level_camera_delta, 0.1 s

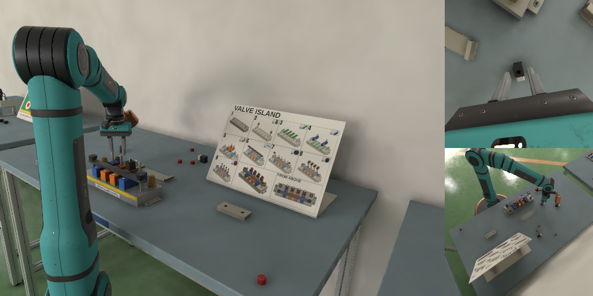R -405 419 1188, 0 100 0, -99 0 -11, 35. Camera 469, 1 31 95, 100 -4 0

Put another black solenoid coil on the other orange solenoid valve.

R501506500
